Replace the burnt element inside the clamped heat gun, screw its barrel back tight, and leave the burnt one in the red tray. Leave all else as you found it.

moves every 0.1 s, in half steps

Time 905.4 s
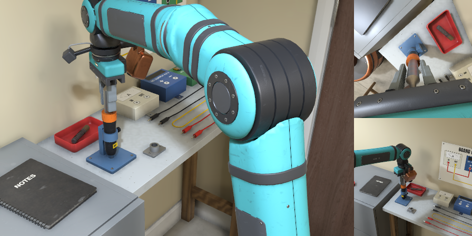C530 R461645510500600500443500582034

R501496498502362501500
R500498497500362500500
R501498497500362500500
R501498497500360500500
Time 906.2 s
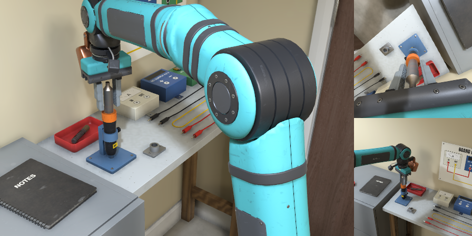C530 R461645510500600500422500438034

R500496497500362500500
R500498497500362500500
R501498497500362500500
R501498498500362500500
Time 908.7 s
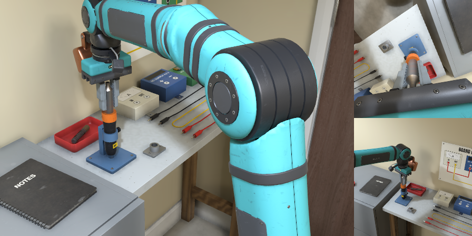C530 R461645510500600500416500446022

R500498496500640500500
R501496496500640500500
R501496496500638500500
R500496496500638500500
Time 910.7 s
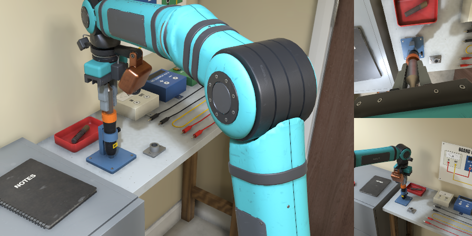C530 R461645510500600500552500586022

R501496497500552500500
R501496497500548500500
R502496496500534500500
hold
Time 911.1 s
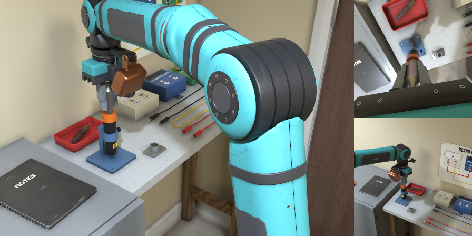C530 R461645510500600500571500570023

hold
hold
hold
R500496497500500500533
hold
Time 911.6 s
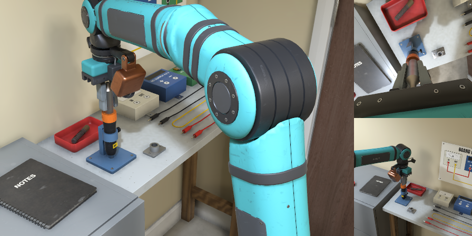C530 R461645510500600500572500569023

hold
hold
hold
hold
R503480497
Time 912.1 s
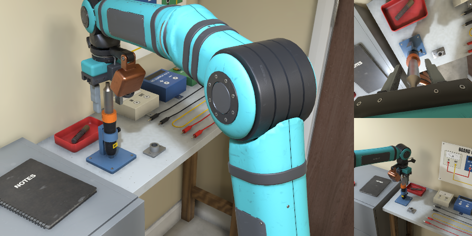C530 R461645510500600500572500569056

R503452497
R501418499
R500396497
R504386493506490503500
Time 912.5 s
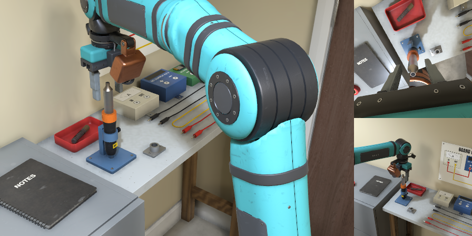C530 R461635510500600500572500569056

R511384480513472507500
R519396466527446510500
R527420450538422511500
R531446442547406508500
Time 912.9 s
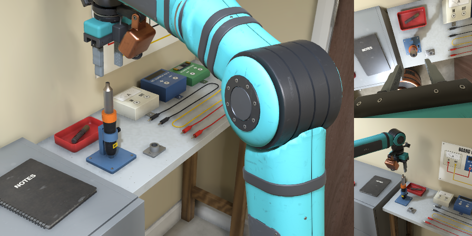C530 R463617506494599511552493585056

R534462440553402503500
R527474451546422500500
R516484469531452498500
hold
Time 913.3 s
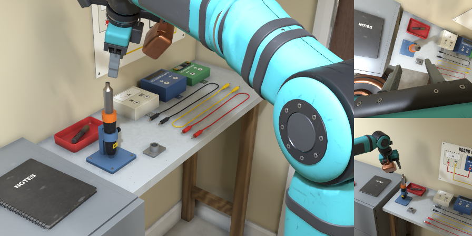C530 R468612498482593531508470595056

hold
R502496498
hold
hold
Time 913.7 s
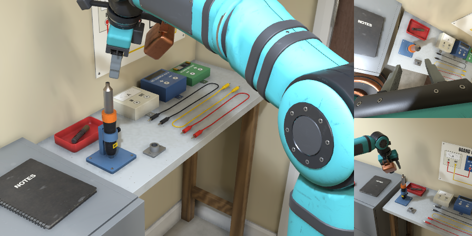C530 R468612497482593533505468595056

hold
hold
hold
hold
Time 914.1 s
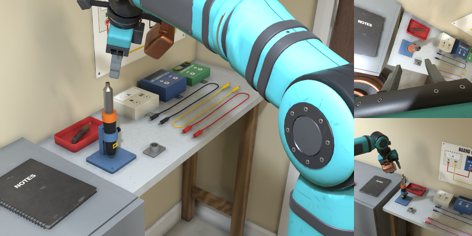C530 R468612497482593532505468595056

hold
hold
hold
hold
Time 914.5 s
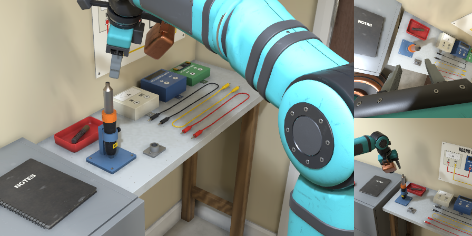C530 R468612497482593532505468595056

done
